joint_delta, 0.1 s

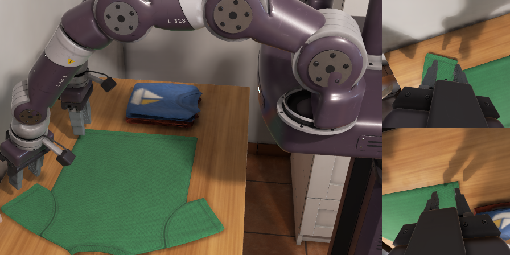R joints -11 73 10 56 1 41 12, 572 -85 835, 0 1 -100, -2 -100 -1, 40. L joints -2 64 20 58 23 22 -46, 627 137 856, 30 -15 -94, -47 -88 0, 40. Torso joints 784. Base. Camera 196 883 1555, 9 -80 -59, -99 -11 0

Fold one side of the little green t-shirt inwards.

R503534491468499504498500 L501570474438492511507500 B500500500
